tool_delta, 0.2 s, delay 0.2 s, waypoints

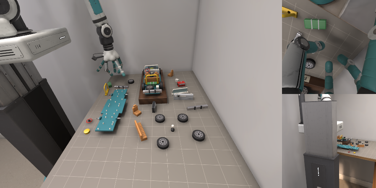R -214 334 805, 0 100 0, 53 -1 85, 38, tips 0 -27 146, 113 -37 129, 16 22 146, -16 22 146, -113 -36 129. Base. Camera 406, -6 55 84, 99 11 0

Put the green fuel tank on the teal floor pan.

R502480498500500411501t500500500i500500499m500501500r500501500l501500500 B500500500
